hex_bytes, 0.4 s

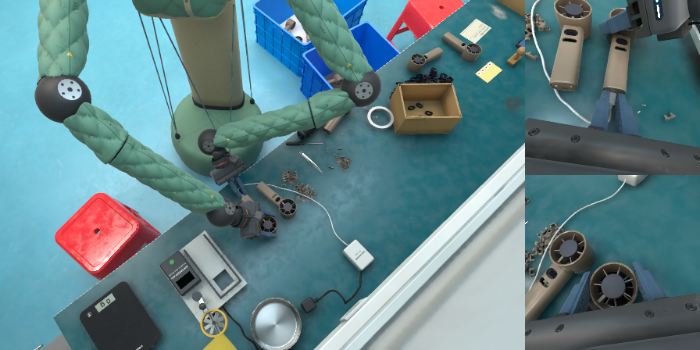R 23 1184 343, 73 68 0, 4 -4 -100, 59. L -81 1201 462, 46 62 -63, -81 0 -59, 11. Camera 1221, -1 91 41, 100 1 0

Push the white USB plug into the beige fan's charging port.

8008008008008008008D1800800800800800800FFF
